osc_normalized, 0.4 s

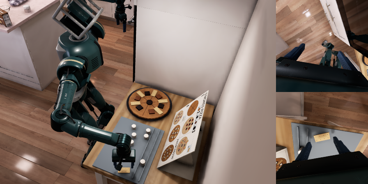R 369 -587 63, -1 0 -100, -100 -9 1, 73. L 221 444 264, 1 0 -100, 52 -85 0, 110. Base. Camera 459 -1181 1176, -4 71 -70, 100 8 3

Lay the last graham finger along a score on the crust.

[-0.006, 0.002, -0.222, 0.000, -0.009, 0.001, -0.22, 0.000, 0.000, 0.000, 0.000, 0.000, 0.000, -1.00, 0.000, 0.000, 0.000]
